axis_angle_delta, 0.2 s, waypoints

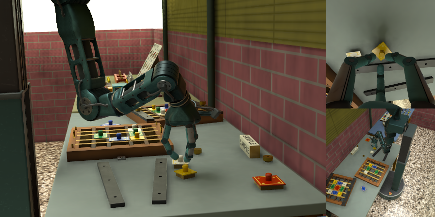R 366 -173 63, 0 1 -100, -74 -67 -1, 26, tips 0 -21 153, 19 11 152, -18 11 152. Base. Camera 104 -1409 438, 16 97 -19, 98 -17 -3

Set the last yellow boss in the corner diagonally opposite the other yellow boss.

position: 0.2 -0.5 -0.1; rotation: -0.55 0.22 -0.80 1.0; gripper: 2.6; index: 0.0 0.0 0.0; middle: 0.0 0.0 0.0
base: 0.0 0.0 0.0
